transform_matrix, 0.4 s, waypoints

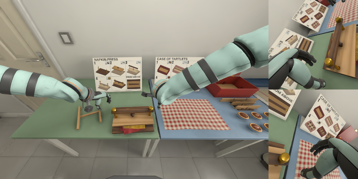R 469 -146 181, 1 0 -100, 86 -52 1, 48, tips 12 9 104, 21 69 105, 5 70 105. L 460 166 181, 0 0 -100, -84 55 0, 48, tips 12 -9 105, 20 -70 106, 6 -70 105. Base. Head 0 34. Camera 150 1 572, 74 0 -67, 0 -100 0
right matrix: 0.517 0.856 0.007 0.469 0.856 -0.517 -0.002 -0.146 0.002 0.007 -1.000 0.181; gripper: 0.048; thumb: 0.012 0.009 0.104; index: 0.021 0.069 0.105; middle: 0.005 0.070 0.105
left matrix: -0.548 -0.836 0.005 0.460 -0.836 0.548 0.003 0.166 -0.005 -0.002 -1.000 0.181; gripper: 0.048; thumb: 0.012 -0.009 0.105; index: 0.020 -0.070 0.106; middle: 0.006 -0.070 0.105
base: 0.000 0.000 0.000
head: 0.001 0.599

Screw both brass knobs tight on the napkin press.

right matrix: 0.063 0.998 -0.003 0.451 0.998 -0.063 -0.003 -0.194 -0.003 -0.003 -1.000 0.195; thumb: 0.013 0.009 0.104
left matrix: -0.566 -0.824 0.002 0.446 -0.824 0.566 0.001 0.203 -0.002 -0.001 -1.000 0.195; index: 0.020 -0.070 0.105; middle: 0.006 -0.069 0.106
head: 0.001 0.596
